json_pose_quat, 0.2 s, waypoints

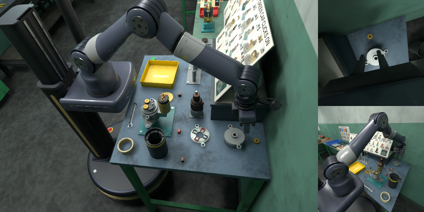R 670 -164 95, 13 -1 -99, 1 -100 1, 36. Base. Camera 538 -653 793, -22 61 -76, 97 17 -14
{"arm": {"position": [0.670, -0.164, 0.095], "rotation": [0.004, 0.998, 0.004, 0.065], "gripper": 0.036}, "base": [0.000, 0.000, 0.000]}

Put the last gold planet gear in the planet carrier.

{"arm": {"position": [0.706, -0.174, 0.069], "rotation": [0.005, 0.998, -0.012, 0.062]}}
